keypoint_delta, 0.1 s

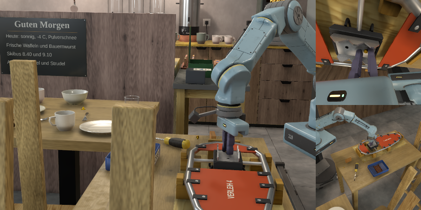R 190 371 1177, -1 100 0, -30 0 95, 14. Base. Camera 445, 0 21 98, 100 -2 0

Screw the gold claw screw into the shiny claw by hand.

R500500499497500514505500487 B500500500
